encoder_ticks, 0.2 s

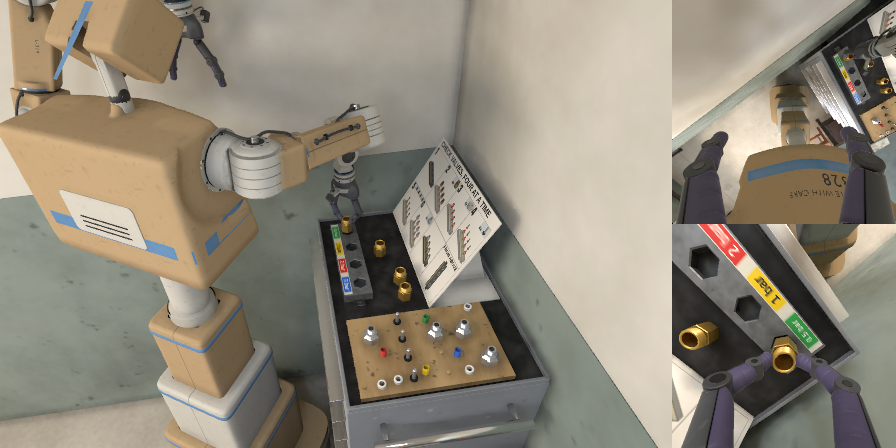R joints 84 23 -113 72 -64 2 62, 440 -255 75, 0 1 -100, 20 98 1, 22, tips 0 -20 146, 0 19 146. L joints 167 -5 -127 87 -42 79 -79, 296 60 535, 0 0 -100, 0 -100 0, 126, tips 0 75 146, 0 -74 147. Torso joints 754. Base. Camera -552 -729 941, 69 36 -63, 42 -91 -6
3001,2311,768,2863,1318,2073,2750,22,0,-20,146,0,19,146,3951,1995,601,3037,1572,2945,1152,126,0,75,146,0,-74,147,754,0,0,2048

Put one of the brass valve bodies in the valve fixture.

3001,2312,768,2861,1318,2074,2748,8,0,-6,141,0,-2,138,3951,1995,601,3037,1572,2945,1152,126,0,75,146,0,-74,147,754,0,0,2048
